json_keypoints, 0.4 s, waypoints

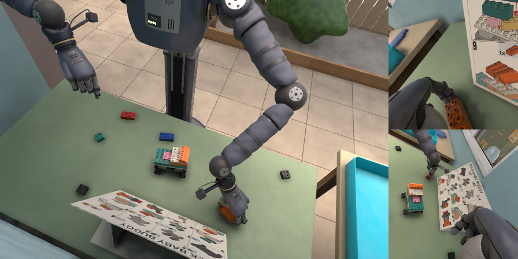R 398 -130 334, 0 0 -100, 57 82 0, 28, tips 15 17 124, 15 76 126, 7 44 74, -10 40 66, -21 39 60. L 530 402 20, 0 0 -100, -51 -86 0, 58, tips 15 -7 124, 24 -81 125, 6 -81 125, -9 -40 60, -20 -39 54. Base. Camera 831 290 883, -58 -11 -81, -29 96 8
{"right": {"points": [397.3, -130.2, 453.8, 383.9, -149.7, 333.7, 411.4, -110.4, 333.8], "thumb": [14.9, 17.0, 124.5], "index": [15.3, 76.3, 125.6], "middle": [6.5, 43.7, 73.8], "ring": [-9.8, 40.0, 66.0], "little": [-21.5, 39.2, 59.5]}, "left": {"points": [529.9, 401.9, 139.6, 510.0, 368.2, 19.6, 550.0, 435.5, 19.6], "thumb": [15.4, -7.4, 124.5], "index": [23.7, -80.8, 125.3], "middle": [6.4, -80.6, 125.0], "ring": [-9.5, -39.9, 60.2], "little": [-20.5, -39.0, 54.4]}, "base": [0.0, 0.0, 0.000]}

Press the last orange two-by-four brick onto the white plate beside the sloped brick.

{"right": {"points": [397.3, -130.1, 453.8, 383.8, -149.9, 333.7, 411.6, -110.1, 333.8], "thumb": [15.0, 16.3, 124.5], "index": [15.3, 76.8, 125.6], "middle": [6.5, 43.7, 73.9], "ring": [-9.9, 40.1, 65.7], "little": [-21.3, 39.1, 59.4]}, "left": {"points": [526.1, 394.6, 175.0, 509.1, 367.8, 55.0, 543.2, 421.4, 55.0], "thumb": [16.3, -28.1, 122.6], "index": [22.6, -71.0, 124.3], "middle": [6.2, -68.7, 122.3], "ring": [-10.0, -40.4, 57.6], "little": [-20.9, -40.1, 51.4]}, "base": [0.1, 0.0, 0.000]}
